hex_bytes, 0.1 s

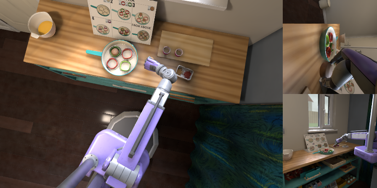R 54 1012 302, 6 73 68, -100 0 8, 22, tips 15 16 122, 15 75 123, 7 33 70, -7 29 64, -17 31 57. Base. Camera 1105, 0 100 8, 100 0 0

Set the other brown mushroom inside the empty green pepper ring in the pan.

82192E7E47C48007C0EBB800800800800800800800800800800800800800800800800800800
